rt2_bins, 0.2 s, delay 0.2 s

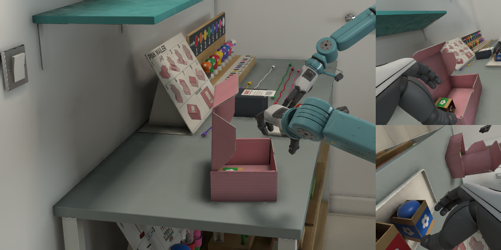R 424 -413 72, 53 -14 -84, 27 96 0, 54, tips 15 12 124, 21 81 126, 4 81 126. L 442 228 178, 2 -60 -80, -70 56 -44, 63, tips 15 -8 124, 21 -86 126, 4 -86 125. Base. Camera 418 1602 653, 16 -94 -30, -99 -16 -3

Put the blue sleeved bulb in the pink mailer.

0 128 128 121 128 128 128 110 128 128 128 128 128 128 128 128 128 128 128 128 128 128 128 87 128 128 128 128 128 128 128 128 128 128 128 128
